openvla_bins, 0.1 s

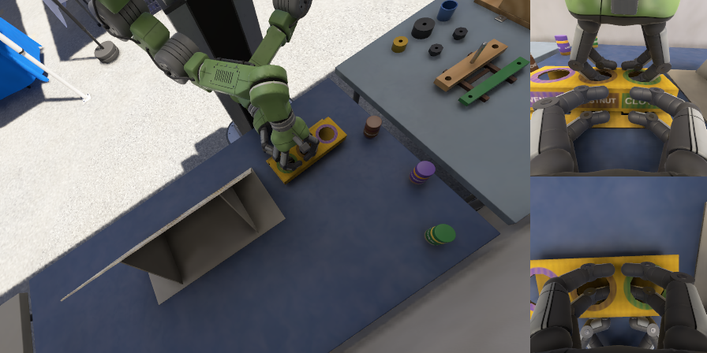R 100 -48 684, 37 53 76, -81 59 -2, 7, tips 18 -12 128, 18 11 128, -18 18 133, -18 -16 133. L 74 -83 712, 58 79 -22, -81 59 -3, 24, tips 18 20 130, 18 -20 130, -18 -19 129, -18 21 130. Base. Camera 655, -23 -36 -90

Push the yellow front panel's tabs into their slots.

128 128 128 128 128 128 21 128 128 128 128 128 128 128 128 128 128 128 128 125 126 125 126 128 127 57 128 128 128 128 128 128 128 127 128 128 128 128 128 128 128
